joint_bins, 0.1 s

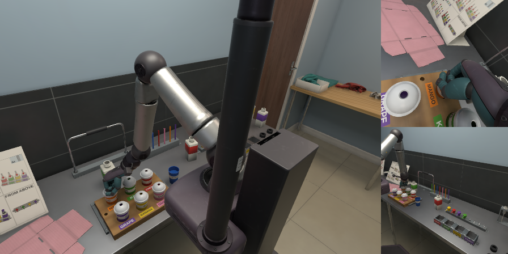R joints -16 55 2 114 -58 -32 31, 427 231 87, -14 14 -98, 64 77 2, 0, tips 35 65 102, 21 42 64, 6 40 62, -10 38 59, -22 37 55. Torso joints 815. Base. Camera -253 426 828, 64 -57 -52, -64 -77 5

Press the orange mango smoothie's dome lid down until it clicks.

131 123 129 130 122 129 132 0 128 128 128 128 128 128 128 128 128 128 128 128 128 128 128 128 128 128 128
